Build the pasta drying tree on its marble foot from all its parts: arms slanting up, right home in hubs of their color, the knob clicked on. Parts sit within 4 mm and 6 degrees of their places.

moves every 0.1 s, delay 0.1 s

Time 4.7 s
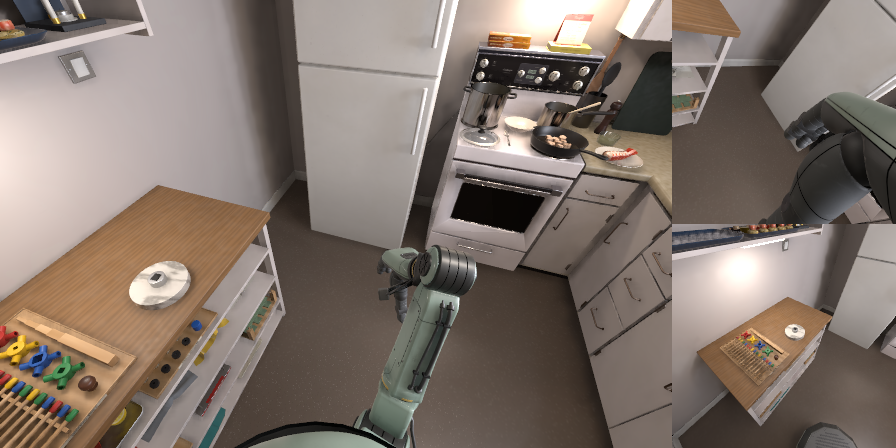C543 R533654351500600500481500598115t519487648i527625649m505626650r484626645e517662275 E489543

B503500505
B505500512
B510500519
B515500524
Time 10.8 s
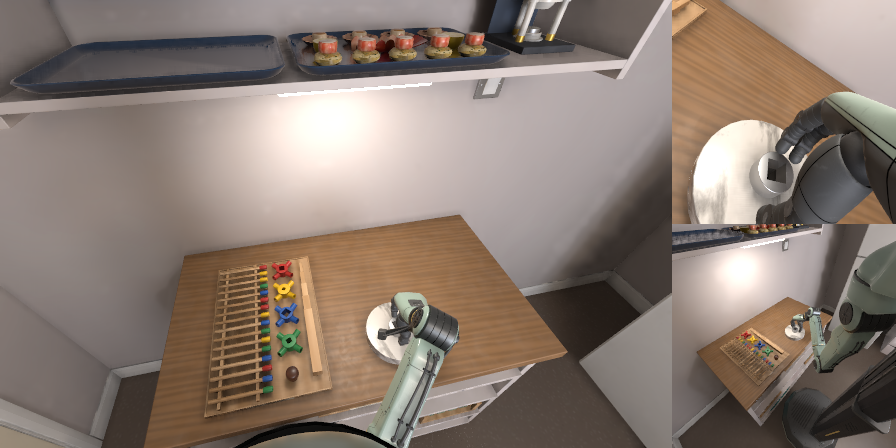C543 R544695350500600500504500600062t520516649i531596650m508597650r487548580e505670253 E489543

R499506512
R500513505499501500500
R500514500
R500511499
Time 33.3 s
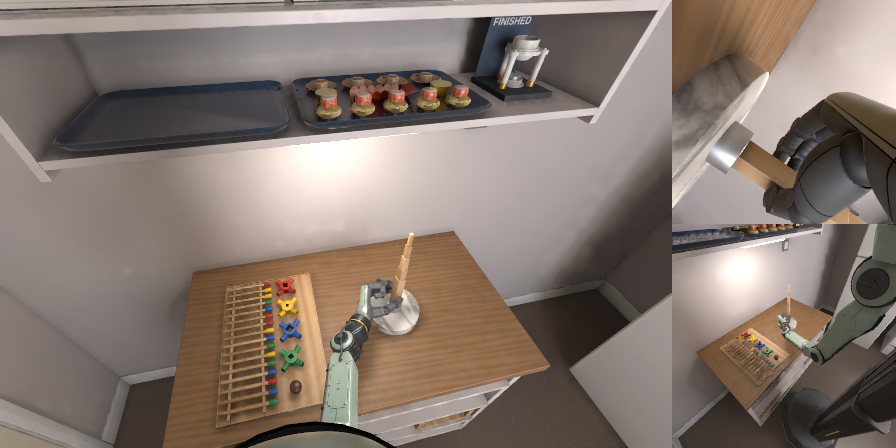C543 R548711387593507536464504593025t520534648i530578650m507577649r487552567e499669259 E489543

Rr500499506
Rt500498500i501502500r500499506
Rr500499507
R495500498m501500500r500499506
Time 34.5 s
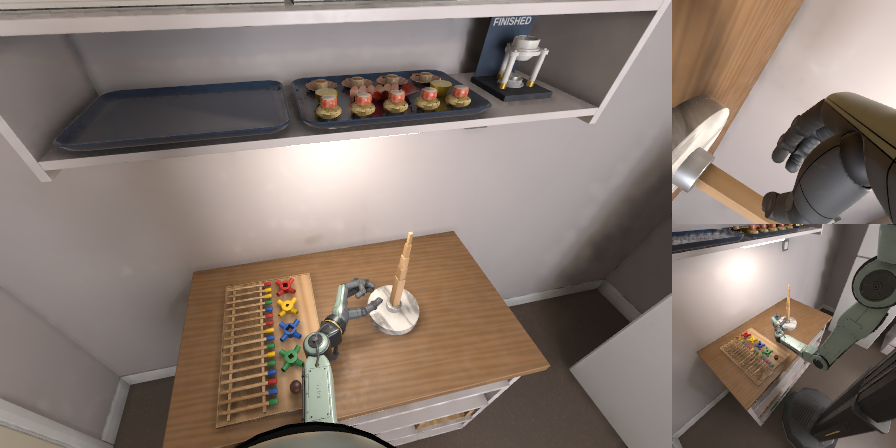C543 R528705383593507536464504593034t519530648i531582650m508583649r487548580e496670253 E489543

hold
R500500500
hold
R500500500
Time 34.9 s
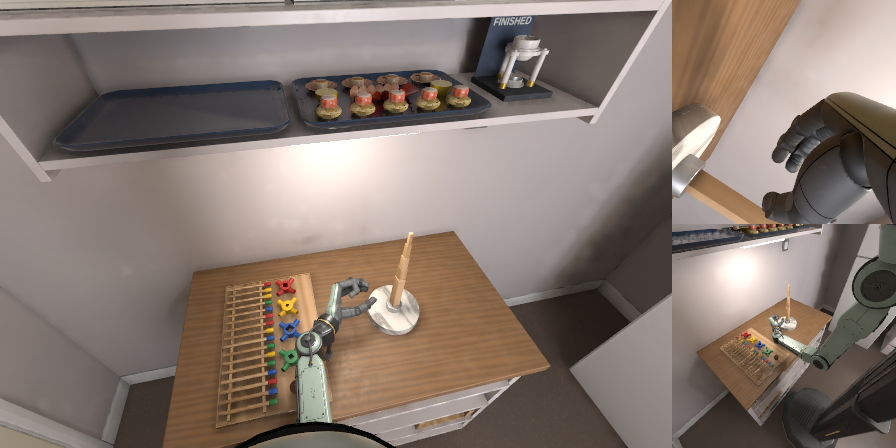C543 R525704383593507536464504593034t519530648i531582650m508583649r487548580e495670253 E489543

Rt500498501i500503501m500499500
Rt500489502i498514503m499489493
Rt500474502i496525502m498472470
Rt500465499i492530499m499473454
Rt501473498i494528496m500486459
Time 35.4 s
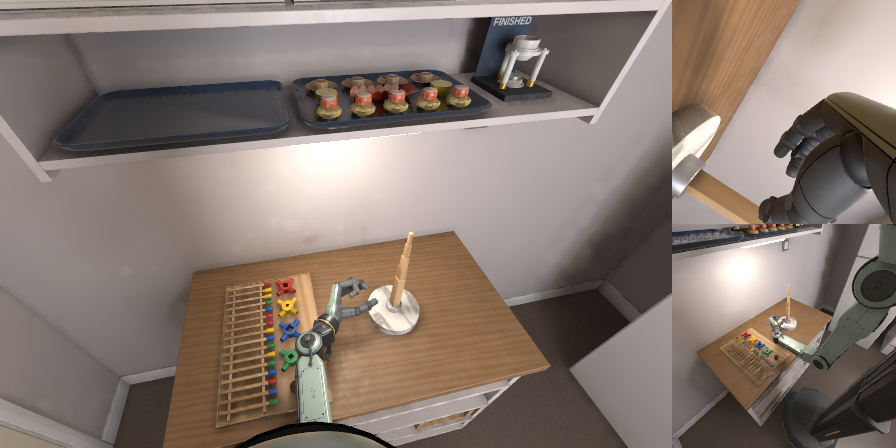C543 R525704383593507536464504593051t519511651i528603653m507560628r487548580e495670253 E489543

Rt500482497i493517496m501496475
Rt500492498m501498489
Rm501500493
hold
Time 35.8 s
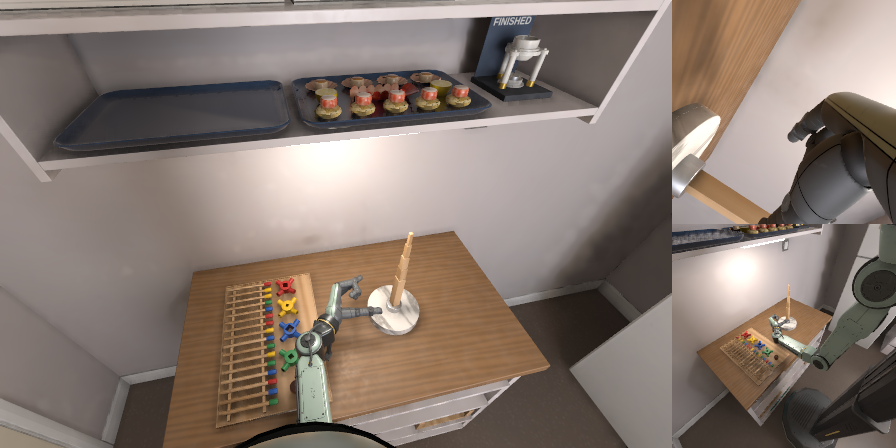C543 R525704383593507536464504593081t519487648i520625648m508551593r487548580e495670253 E489543

hold
hold
R495502500500500506500t500506501i500493502
R490504501499501512500t500509501i500490502
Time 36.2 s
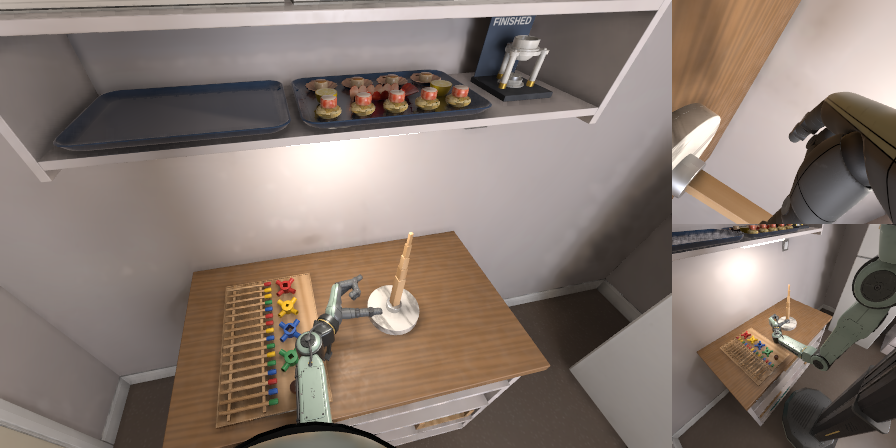C543 R524704383593510536464503593080t519488648i519623649m508552590r487548580e495670253 E489543

R486505501498502516500t500511501i500488501
R483506501497503520500t500510500i500489500
R480507501496503523500t500510500i500490500
R478507501496503525500t500511500i500490500
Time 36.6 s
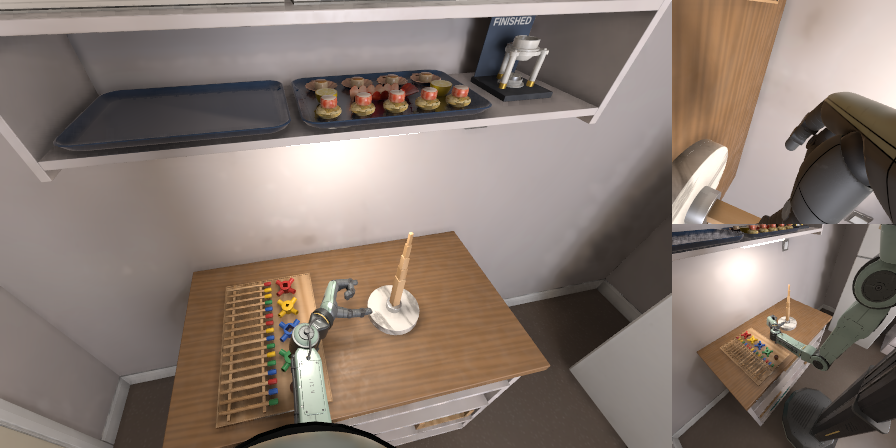C543 R516709383587538531468497595058t519503649i520608650m508552590r487548580e494670254 E489543

R477507501495503526500t500511500i500490500
R477507500494502526500t500511500i500489500
R477506499494502527500t500511500i500495500
R477506497494502528500t500503500i500495500
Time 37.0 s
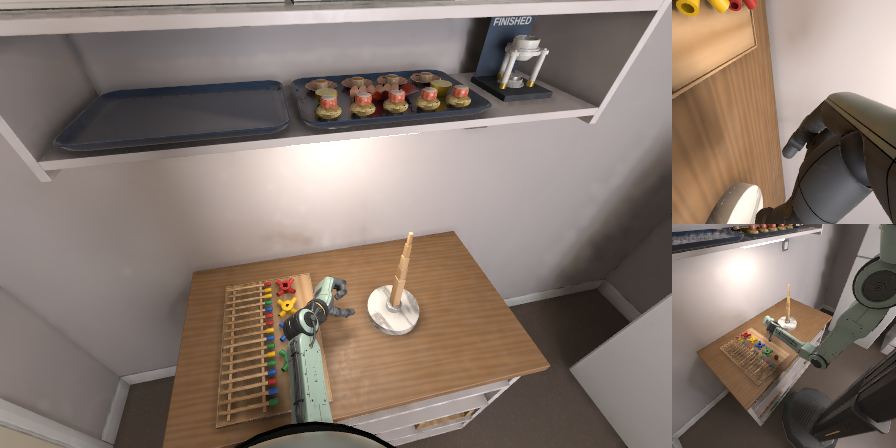C543 R505713383566572523474493596038t519516649i520595650m508552590r487548580e494670256 E489543

R476505497493501527500t500502500i500496500
R476504496493501527500i500498500
R476503496493501527500t500512499i501489499m500500497r500500498
R478503495492500527500t500501500i500499500m500500499r499500500
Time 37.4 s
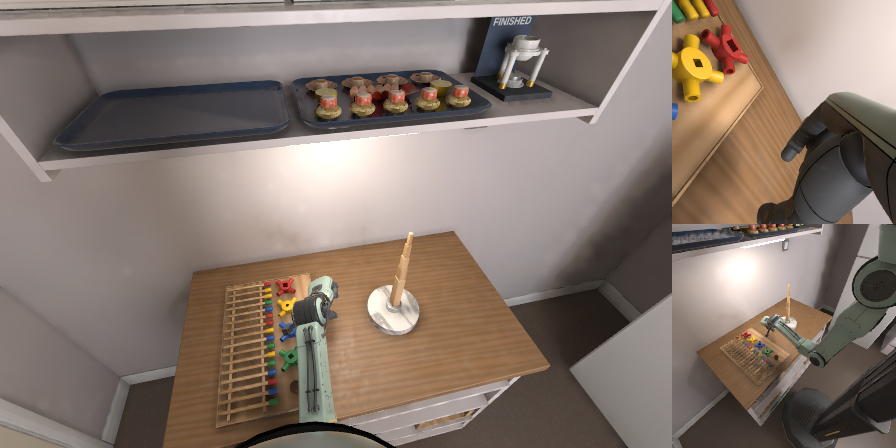C543 R492716381532594514478493597031t519521649i520590650m508552589r487548579e495669259 E489543

R478502494492499527500t500500501r500500501
R478501493493499527500t500497500r500500501
R479501491493500527500m500500501
R479501490492500527500
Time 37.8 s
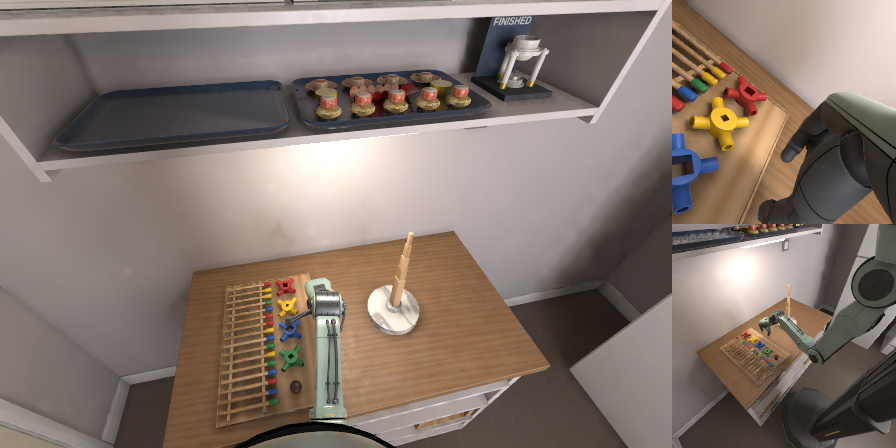C543 R480717377491600503479495598031t519521649i520591650m508552589r486548580e497669261 E489543

R479500489492499527500
R479499488492499527500
R480499487492500526500
R482500487492500524500
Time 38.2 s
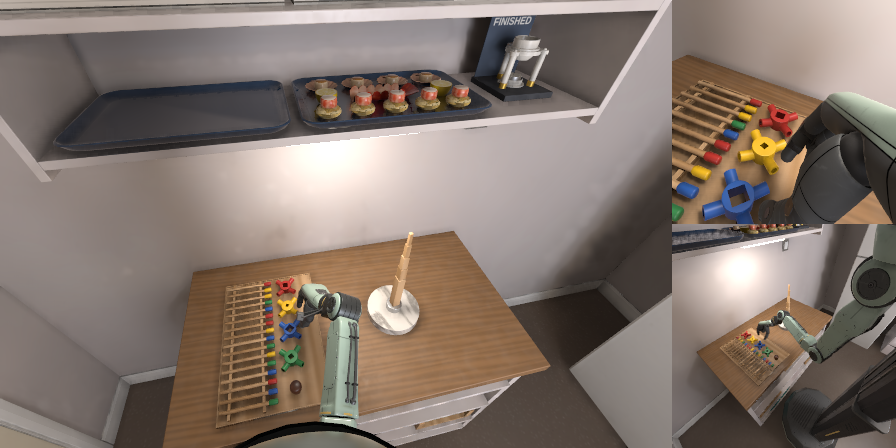C543 R469716371453588492479498598032t519521648i520591650m508552590r486548580e499669261 E489543

R485503489494499520500
R489507492495499516500
R494514495497500510500
R497519498499501505500
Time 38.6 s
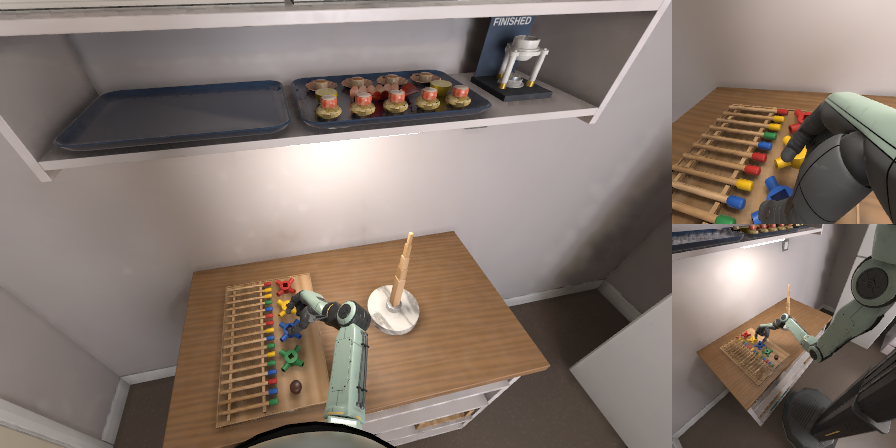C543 R463718367433573485478500598032t519521648i520591650m508552590r486548580e500669262 E489543

R499513499
R500504500
hold
hold
R500508501
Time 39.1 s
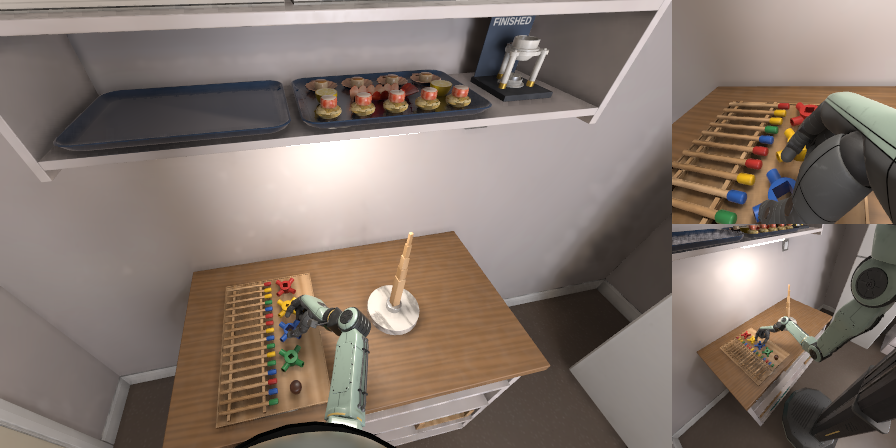C543 R463721367432572486479500598032t519521648i520591650m508552590r486548580e500669263 E489543

R500516501499500500500
R500517501
R500514501t500501500i500498500
R500510500t500505500i500495500
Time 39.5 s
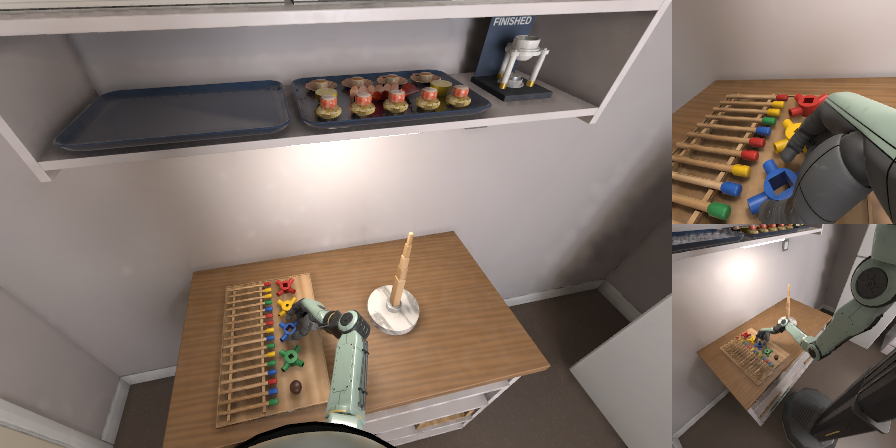C543 R463728367432572485479501598031t519521648i520591650m508552590r486548580e500668265 E489543

R500507499i500495500
R500504499t500504500i500495500
R500502500t500503500i500495500
Rt500503500i500495500
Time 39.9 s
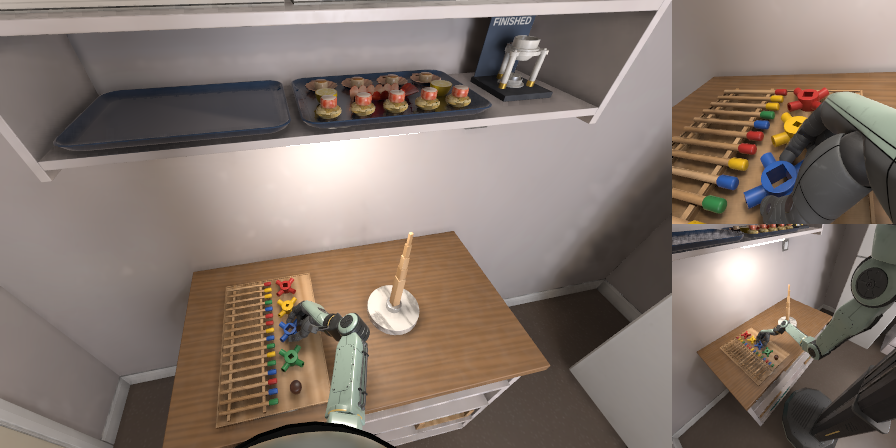C543 R463730367432572485479501598024t520526648i520585650m508552590r486548580e500668265 E489543

Rt500499500i500498500
Rt500503500i500496499m500500499
Rt500507499i501493498m500500497r500500497
R500499500t500511498i501490498m500500496r500500496
R500494500m500500496
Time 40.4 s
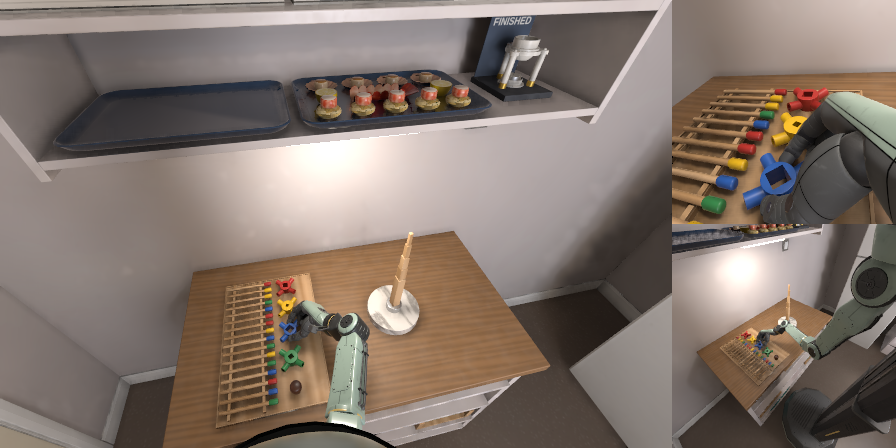C543 R463730368432572485479501598022t520526649i520582650m508552588r486548578e500668265 E489543

R500487500t501511498m500500496r500500496
R501482500i501490498m500500496
R503477501m500500496r500500497
R509471505500501500500m500500496r500501497
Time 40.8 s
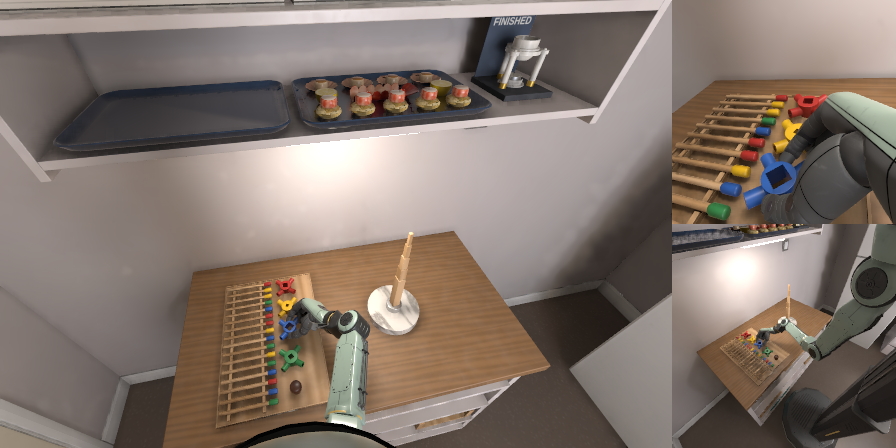C543 R463724368432572485479501598021t519527648i520582650m508552582r487548573e500668264 E489543

R516465510500502500500
R523459514500503500500m500500497r500501497
R529455517500504500500
R533453517500504500500m500501497r500501498
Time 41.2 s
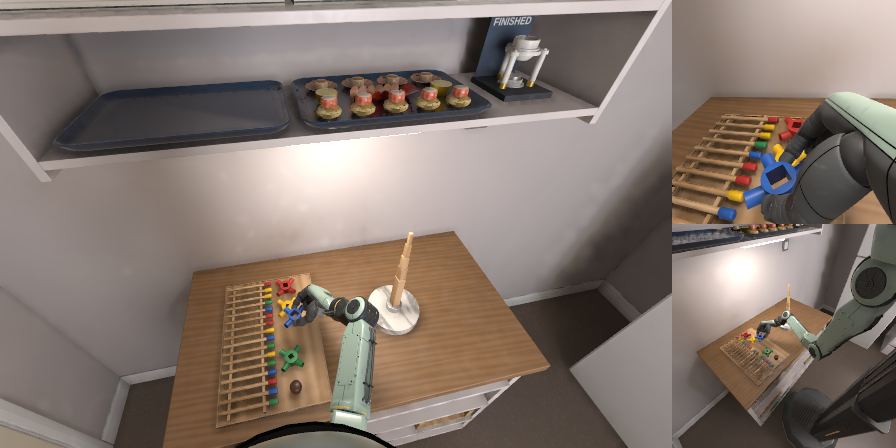C543 R472707372432572488484500599021t519527648i520582650m508553578r486550570e503667266 E489543

R534453515500504500500
R534453514500505499500m500501499r500502498
R533451514500505499500
R532450513500506498500
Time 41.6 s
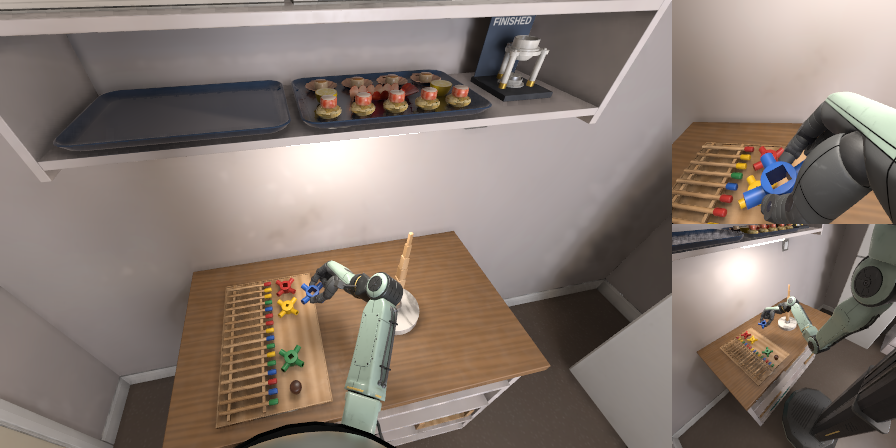C543 R485689379432573493490500600022t519527648i520582650m508554576r486551568e506666272 E489543

R532451513501506498500
R532450512501506498500
R532450511501507498500
R533451511501508498500
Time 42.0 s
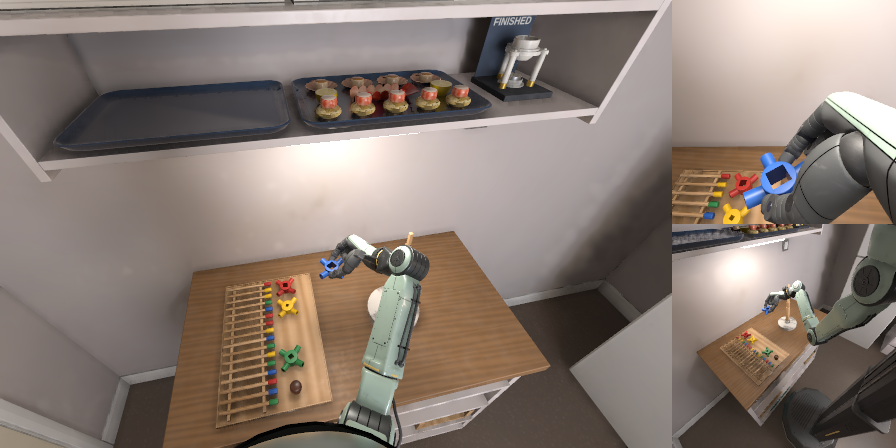C543 R500667384434575500500499600022t519527648i520582650m508554576r486552567e513661281 E489543

R533452509501508499500
R537454507502509500500
R541457506501511500500
R545462503500511501500
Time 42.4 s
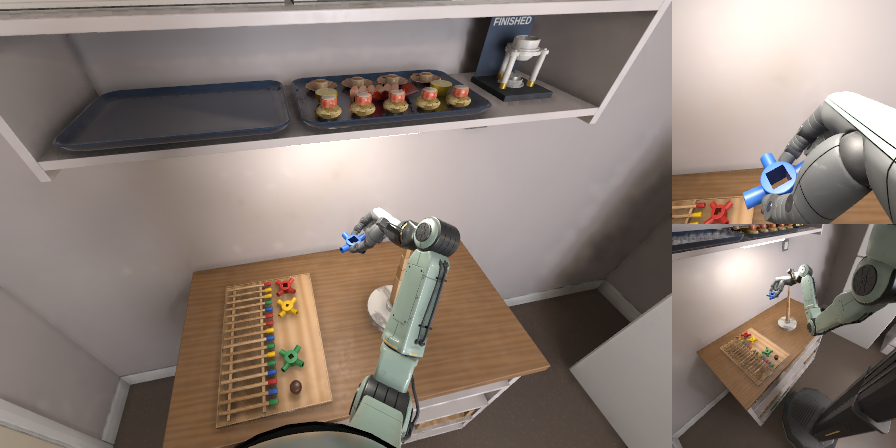C543 R518643389436576513515497599022t519527648i520582650m508554576r486552567e523653291 E489543

R547467500500511502500
R546475497500511503500
R543482496499510503500
R537490495499509502500
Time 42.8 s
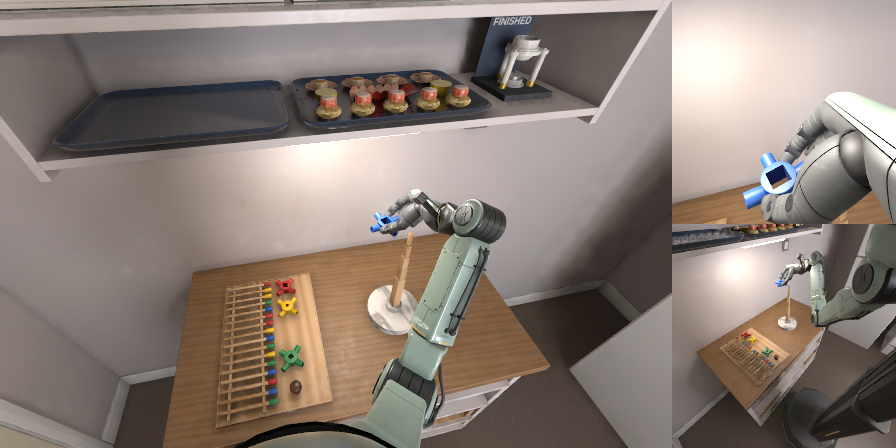C543 R536630390436574522530498595022t519527648i520582650m508554576r486552567e531649293 E489543

R531496494499508502500
R521506496499505501500
R512513498500503500500
R505510499
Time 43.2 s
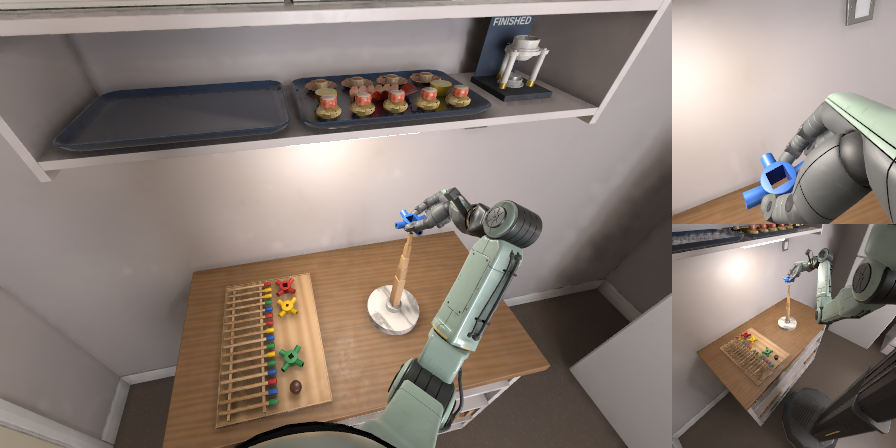C543 R551630388437572528541500591022t519527648i520582650m508554576r486552567e537648291 E489543

hold
R499500500500500500500
hold
hold
hold
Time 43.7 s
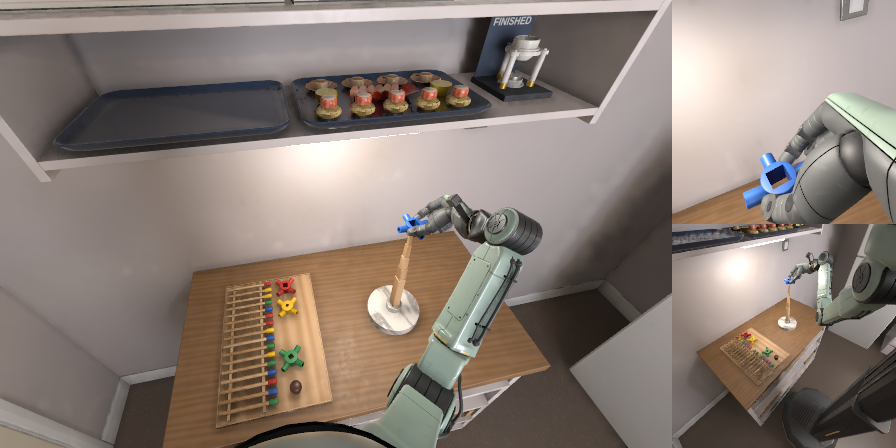C543 R551632388437572529542500591022t519527648i520582650m508554576r486552567e537648290 E489543

R500504500500499500500
R499510500
R499517500500499500500
R500522501
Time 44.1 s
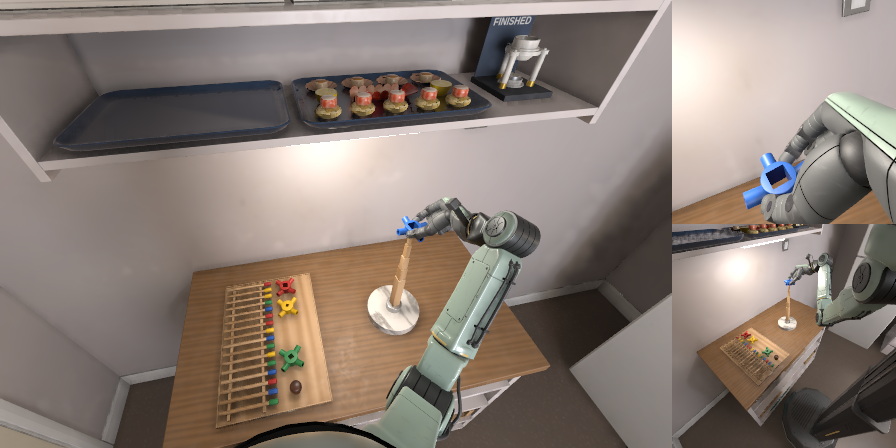C543 R551635388437572528541500591022t519527648i520582650m508554576r486552567e536649290 E489543

R500528500
R500531500
R500532499
R499532499
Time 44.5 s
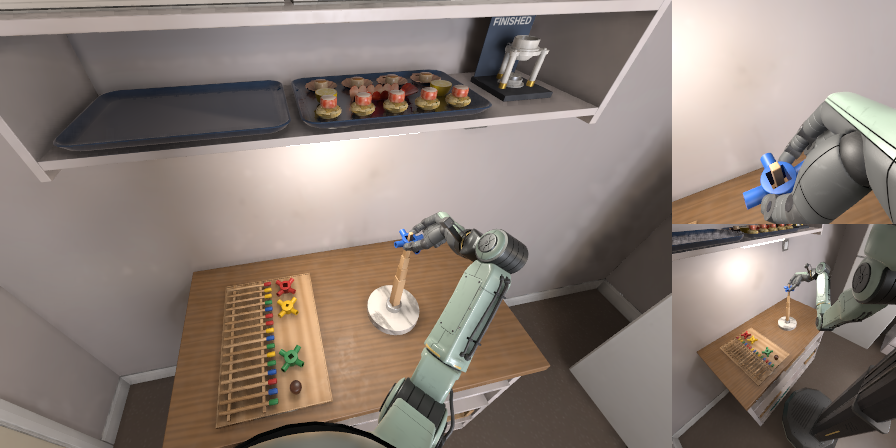C543 R551647388436572528541501591022t519527648i520582650m508554576r486552567e533653286 E489543

R499532500
R500530500
R500527500
R501522500500500501500
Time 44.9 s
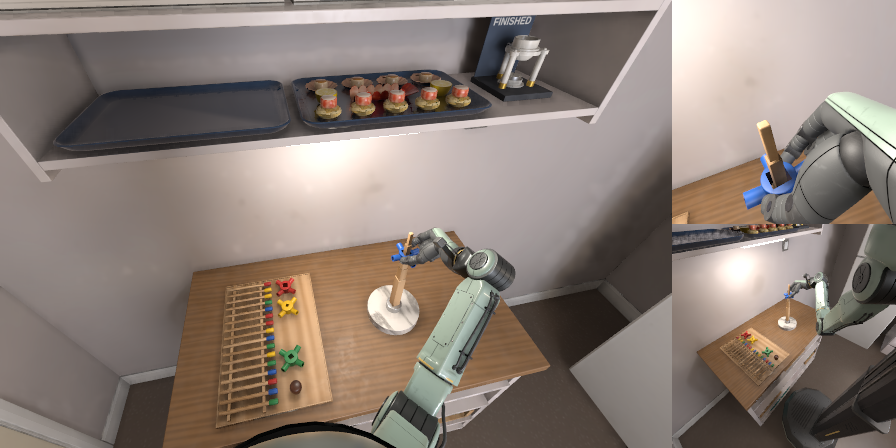C543 R551663388436572528541500591022t519527648i520582650m508554576r486552567e529657280 E489543

R503519498503500506500
R507517496506500511500
R506512497504500509500
R502507499
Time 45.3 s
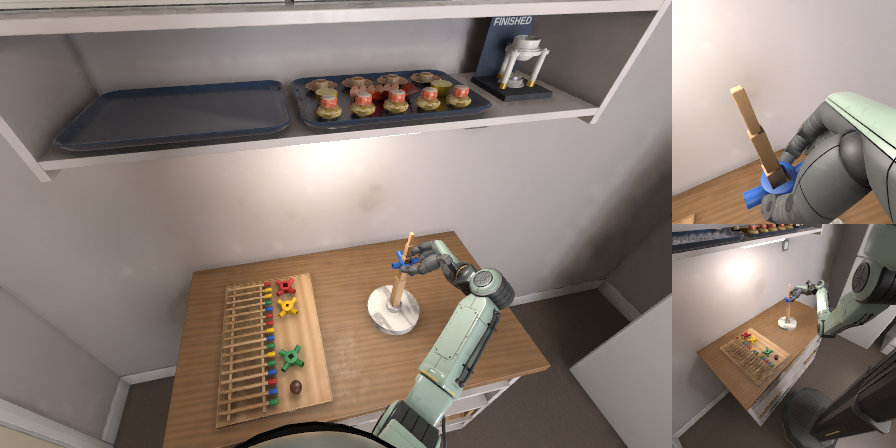C543 R553670387428562531540500592022t519527648i520582650m508554576r486552567e529658277 E489543

R500504500
R499503500500501500500
R499502500
R498502500500500499500
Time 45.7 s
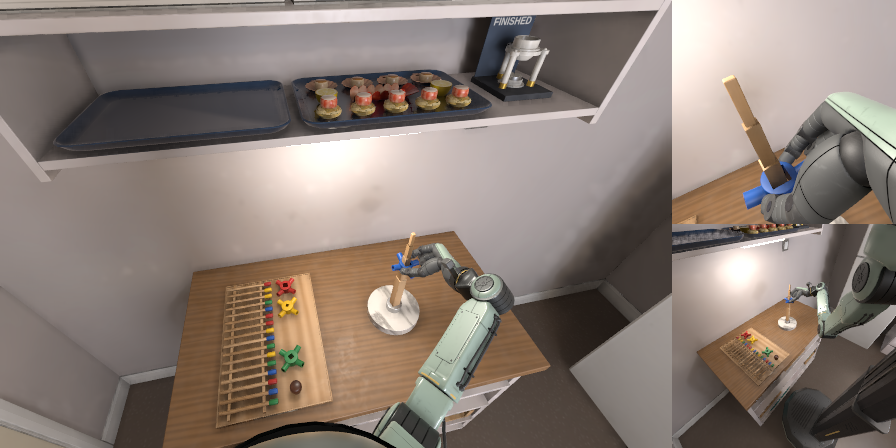C543 R553671387428562532541500591022t520527648i520582650m508554576r486552567e529659277 E489543

R498502501499500497500
R497501501498500495500
R498500501498500496500
hold
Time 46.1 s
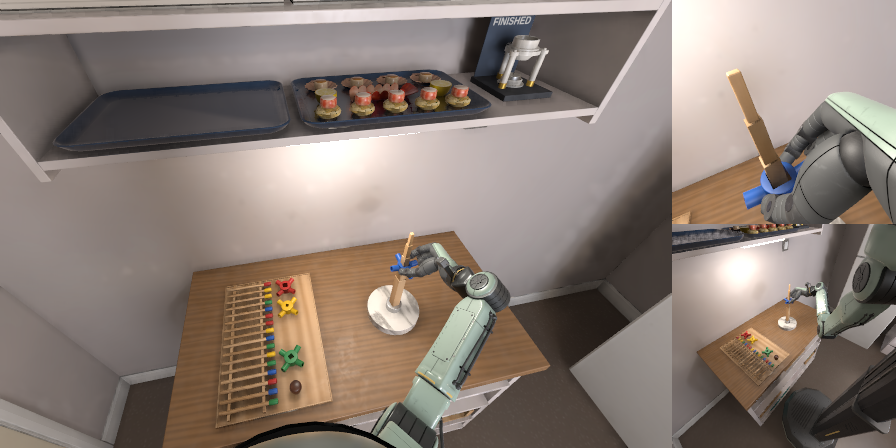C543 R552672387432566530541500591022t520527648i520582650m508554576r486552567e528659277 E489543

hold
hold
R498503500498500496500
R496506501496500492500
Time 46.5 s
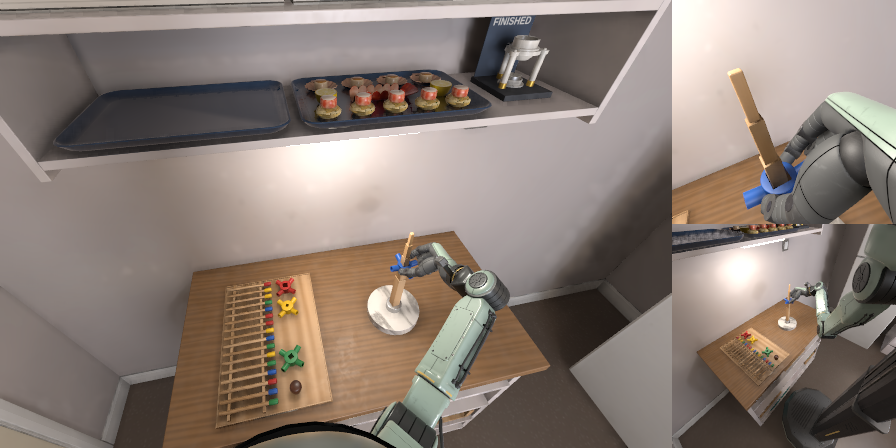C543 R551673387433568529541500591022t520527648i520582650m508554576r486552567e527659277 E489543

R497511501
R499515501
R500517500
R501516500
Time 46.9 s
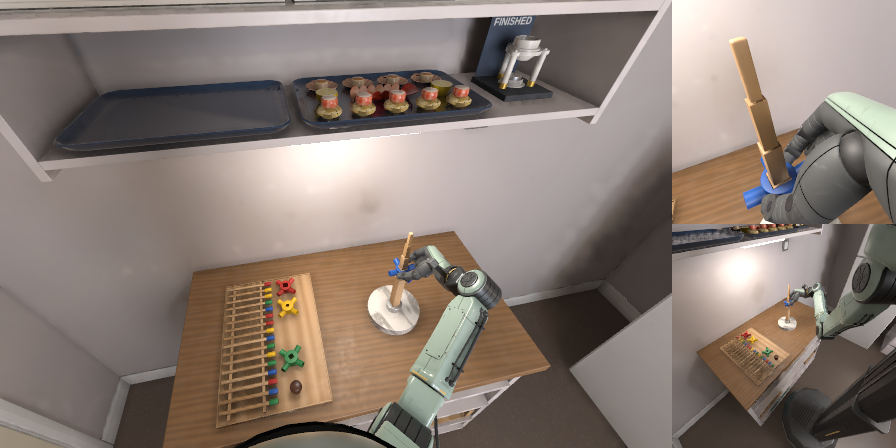C543 R551678388436572528541501591022t520527648i520582650m508554576r486552567e527659277 E489543

R501512499
R500507500t502508499i501493499
R499504500t500503500i500498500
Rt499500500i500501500
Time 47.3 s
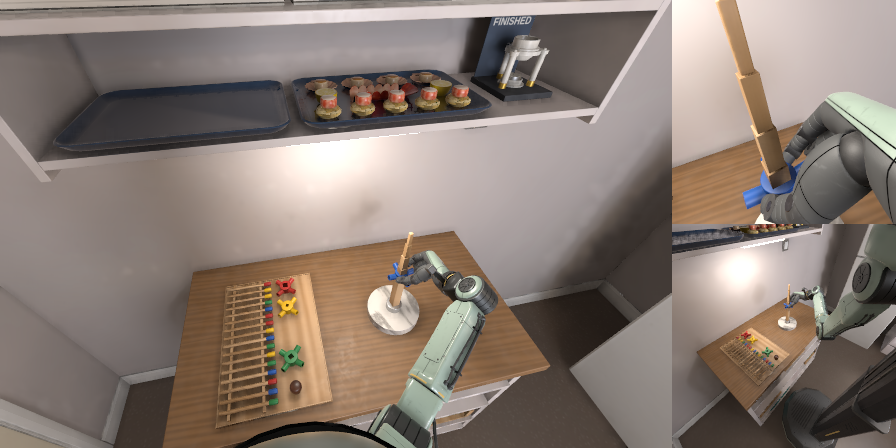C543 R551683388436572528541501591022t520527649i520583650m508554576r486552567e526660276 E489543

Rt499499500
Rt500499500
Rt500499500i500501500
Rt500497500i500503500
Rt500493500i500508500m500499504r500499504
Rt500495500i500506500m500498508r500497507
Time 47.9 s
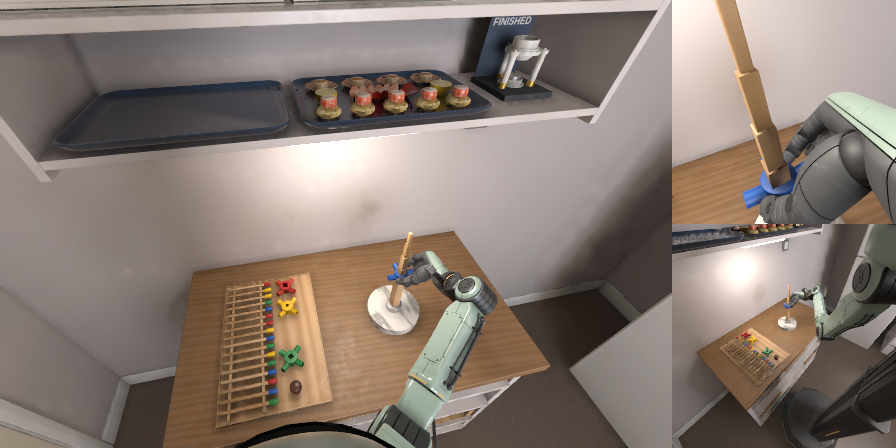C543 R551683388437572528541501591027t519524649i520586650m508554576r486552567e526660276 E489543

Rt500498500m500498509r500497508
R501499500m500500508r500498507
R505495498r500500505
R509490496m499501503r500500503
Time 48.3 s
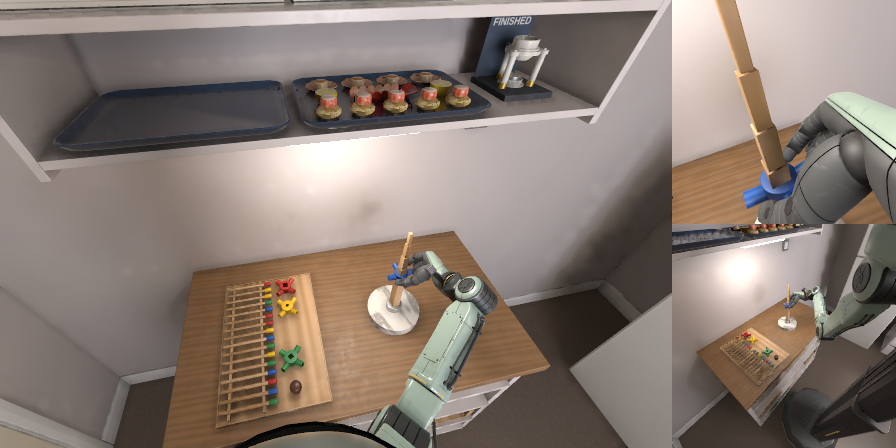C543 R551683387436572528541501591032t519520649i520591650m508552587r487548577e526660276 E489543

R513484494r500500502
R516478493500499499500m500500501
R515467495501498499500m500500501
R513457498501497499500
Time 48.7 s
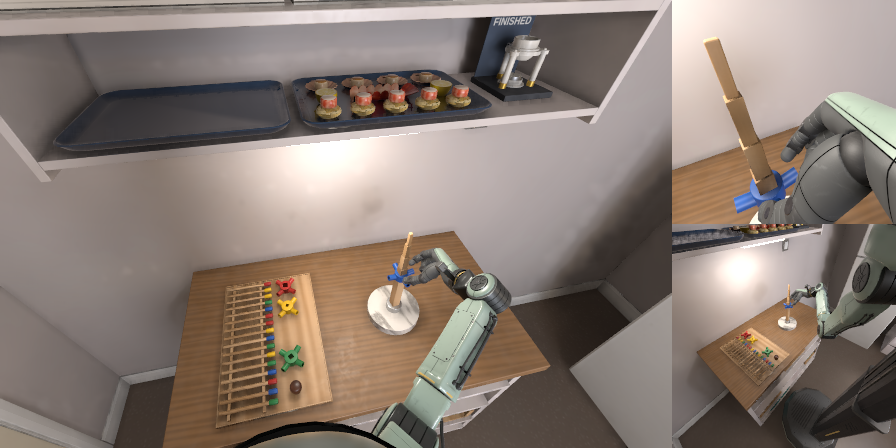C543 R557674385437572528540500592032t519520649i520591650m508552589r487548579e531658278 E489543

R508447500502496498500
R502441501502495496500
R493439503502493495500
R483441506502492495500
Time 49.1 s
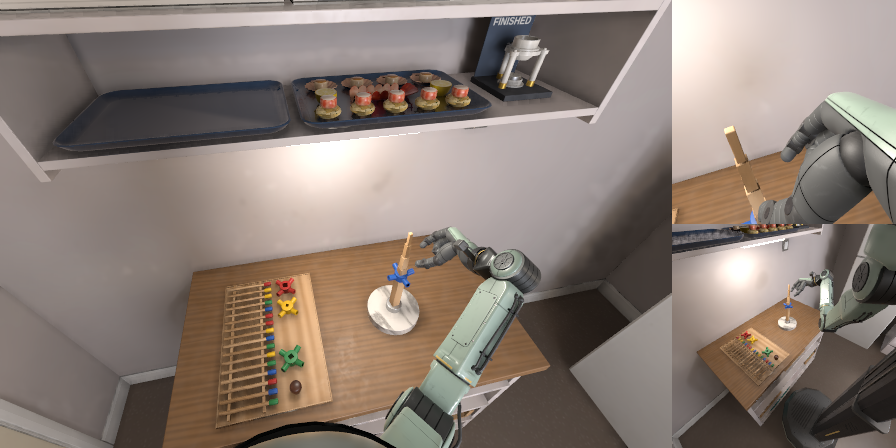C543 R560650385439575526534495594032t519520649i520591650m508552589r487548580e538651285 E489543

R469454512502490495500
R455469519502488495500
R448490523501489496500
R445507525500490497500
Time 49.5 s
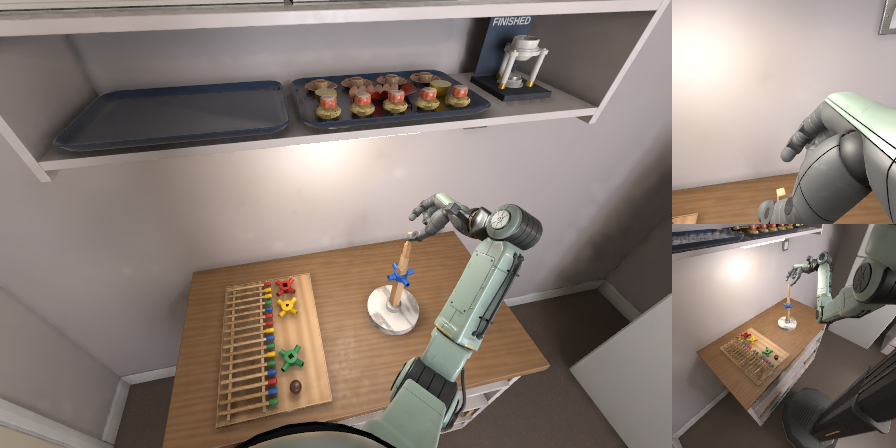C543 R547633390441579520520491597032t519520649i520591650m508552589r487548580e537646294 E489543

R447521524499491498500
R450530521499491498500
R454537517498492499500
R456541515498494499500
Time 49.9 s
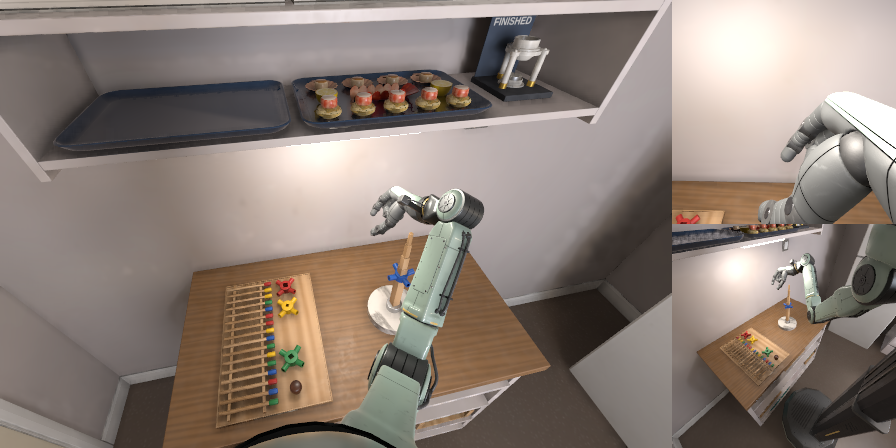C543 R521643400443581508503492600032t519520649i520591650m508552589r487548580e524647300 E489543

R457543513498494499500
R457545511498494499500
R458546510498495499500
R459546509498496499500
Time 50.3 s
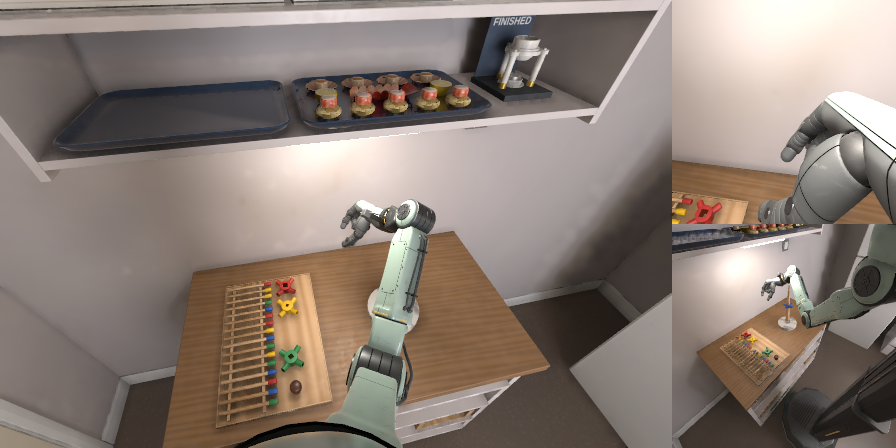C543 R502662406443582499493496600032t519520649i520591650m508552589r487548580e515650300 E489543

R459546508499496499500
R458546507500496498500
R457546506500496498500
R457545505500497498500
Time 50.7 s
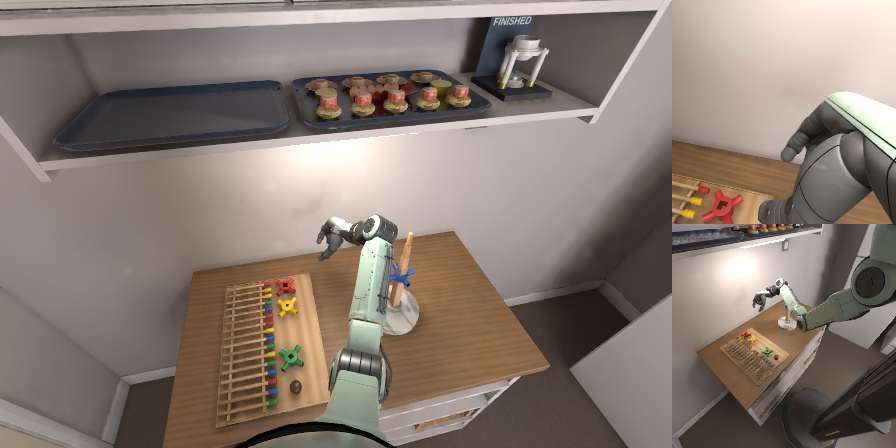C543 R485680409445583494486499599032t519520649i520591650m508552589r487548580e509651300 E489543

R457544504500498497500
R458544503500498497500
R461542501501498497500
R466539499501499497500
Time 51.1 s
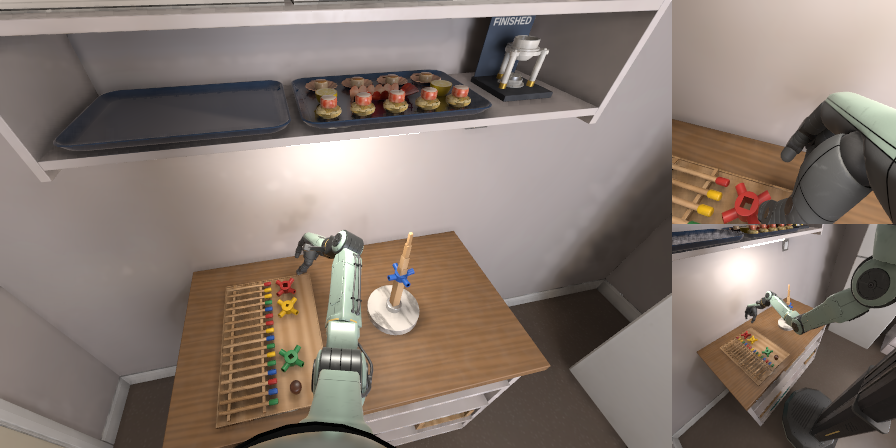C543 R464702411449585489480501598032t519520649i520591650m508552589r487548580e498650302 E489543

R474536498501500497500
R483532499501500498500
R492527499501500499500
R498521500
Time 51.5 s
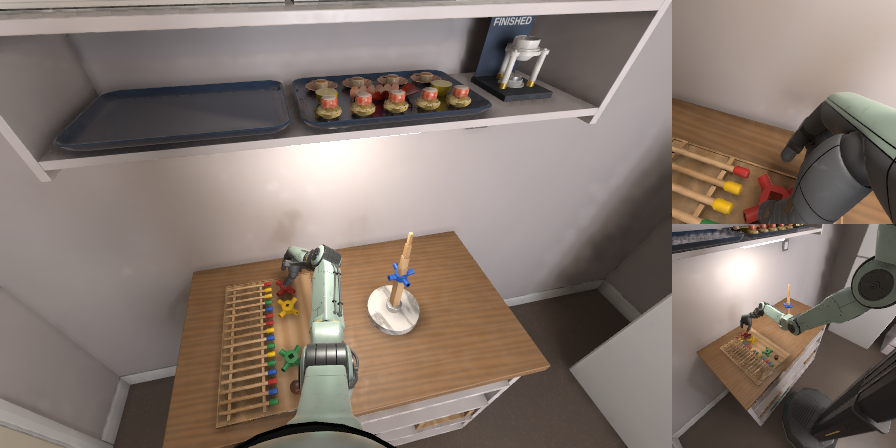C543 R453717410452587489479501598032t519520649i520591650m508552589r487548580e494648305 E489543

R501511500
R501503500
hold
hold
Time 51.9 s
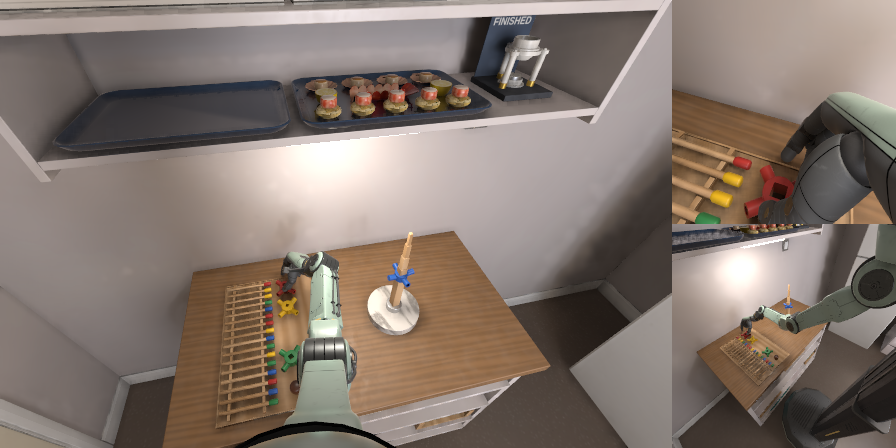C543 R453721410452587490479500598032t519520649i520591650m508552589r487548580e494647305 E489543

R501508500
R501515501
R501516501
R500513501t500502500i500498500
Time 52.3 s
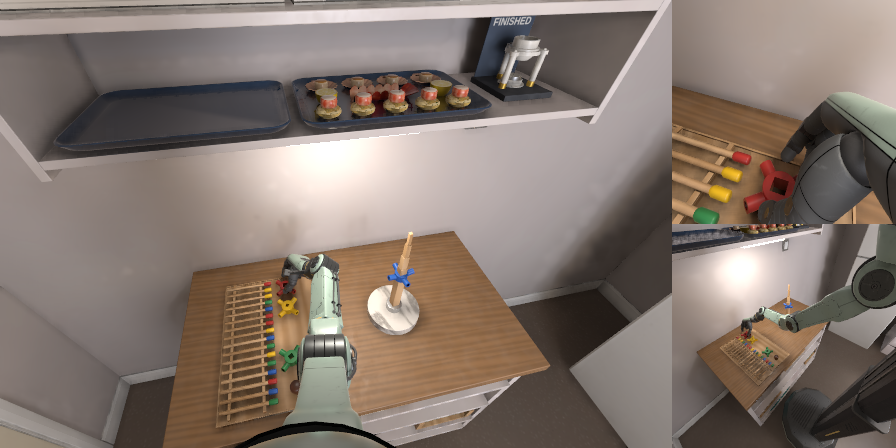C543 R453725410452587490479500598032t519520649i520591650m508552589r487548580e494645308 E489543

R500511500t500505500i500495500
R500507500t500505500i500495500
R500504499t500505500i500494500
R500502500t500504500i500494500
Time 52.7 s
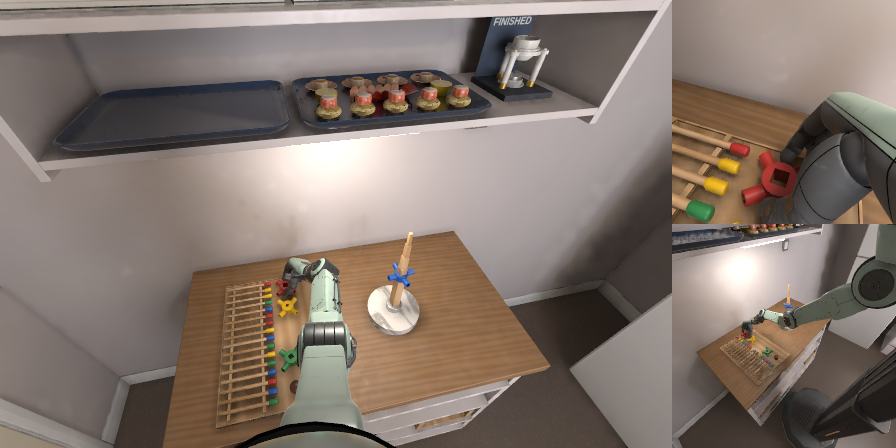C543 R453730410452587490479500598027t520524649i520588650m508552589r487548580e494642311 E489543

Rt500504500i500494500
Rt500500499i500498500
Rt500504499i500495499m500500499r500500499
R500500500t500508498i501492498m500500497r500500497
R500499500t500511498i501490497m500500496r500500496
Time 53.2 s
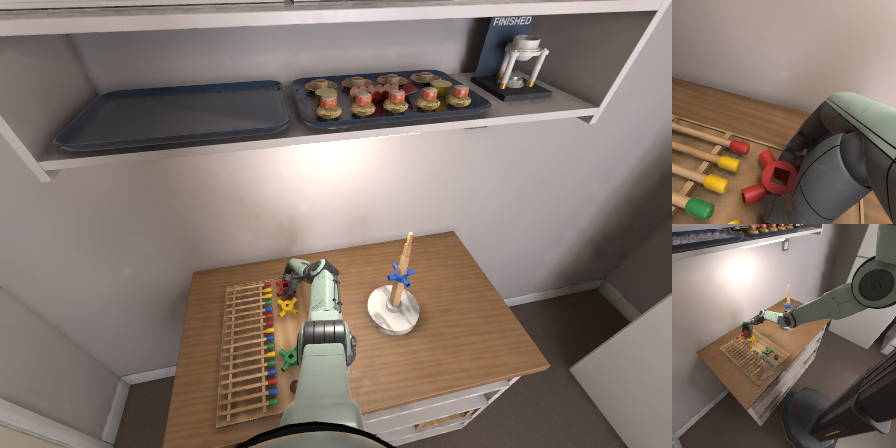C543 R453730410453587490479500598022t519527648i520583650m508552588r487548578e494642312 E489543

R500494501t501511498m500500496r500500496
R500489500i501490498m500500496r500500497
R501483500m500500496r500500497
R503478499500501500500m500500496r500501497
